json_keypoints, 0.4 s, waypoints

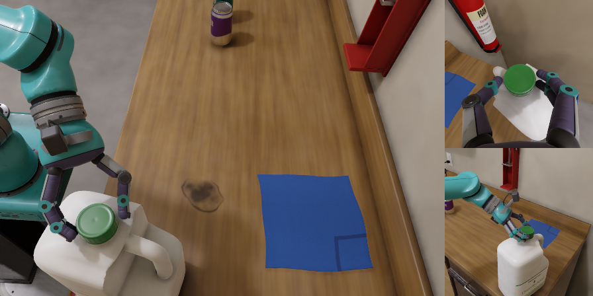R 420 -246 1190, 37 -73 -58, -89 -45 0, 51, tips 0 -33 122, 10 33 123, -10 33 123. Camera 568 -409 1596, 1 58 -82, 100 5 4
{"arm": {"points": [375.8, -158.4, 1260.2, 451.7, -229.4, 1190.5, 388.2, -261.6, 1190.5], "thumb": [0.0, -32.9, 122.4], "index": [9.7, 32.9, 123.1], "middle": [-9.7, 32.5, 123.0]}}

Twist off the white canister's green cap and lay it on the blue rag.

{"arm": {"points": [416.0, -148.6, 1260.3, 453.0, -244.5, 1191.0, 390.8, -248.2, 1191.0], "thumb": [0.0, -27.6, 122.0], "index": [9.7, 30.2, 123.6], "middle": [-9.7, 27.7, 123.0]}}
